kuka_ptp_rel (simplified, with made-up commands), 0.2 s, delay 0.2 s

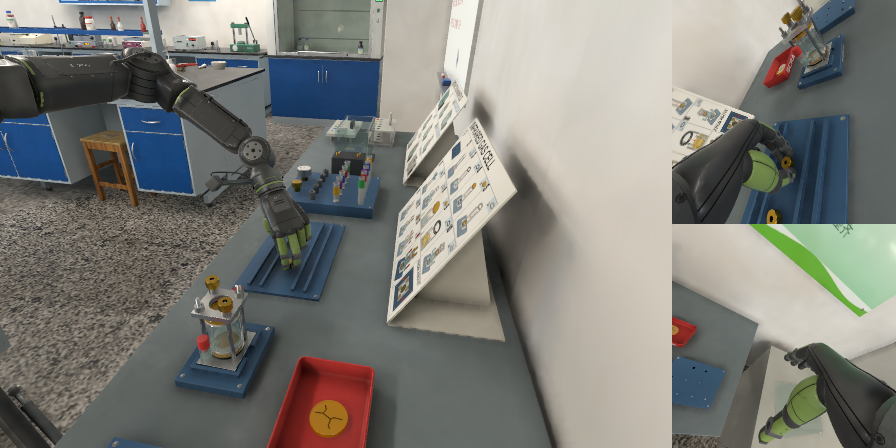R joints 117 37 -77 94 83 -98 56, 501 -147 423, 0 0 -100, 100 0 0, 96, tips 15 -12 123, 21 106 124, 4 106 125, -13 107 122, -28 104 102. L joints 84 91 -112 91 131 -30 -68, 413 495 23, 13 4 -99, -81 58 -9, 13, tips 15 -33 125, 24 -61 125, 6 -62 125, -10 -41 66, -22 -40 59. Torso joints 450. Base. Camera 787 -55 467, -38 79 -48, 90 44 1

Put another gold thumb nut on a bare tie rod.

L: PTP_REL {A1 0.23, A2 0.50, A3 0.51, A4 0.57, A5 -1.49, A6 -0.27, A7 1.84}
L: GRIP(0.0)
L: SET_thumb({thumb_x 1.9, thumb_y -12.7, thumb_z -5.3})
L: SET_index({index_x 0.0, index_y 5.6, index_z -1.7})
L: SET_middle({middle_x 0.0, middle_y 5.5, middle_z -2.6})
L: SET_ring({ring_x 0.0, ring_y 0.0, ring_z -2.9})
L: SET_little({little_x 0.4, little_y -0.1, little_z -2.3})
